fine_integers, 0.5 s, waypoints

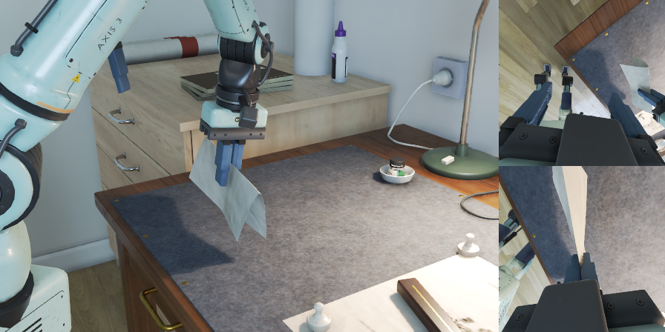R 298 -321 97, -4 16 -99, 64 -76 -15, 6. L 356 -66 219, -3 -19 -98, -2 -98 19, 94. Camera -534 -608 464, 89 26 -37, 27 -96 -3
29792,-32054,9683,-28034,-10110,-202,628,35645,-6600,21892,29464,-334,-354,9400

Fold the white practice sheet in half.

30068,-30744,11721,-24096,-4721,-951,674,34398,-12783,18197,23076,-1060,-1099,9400
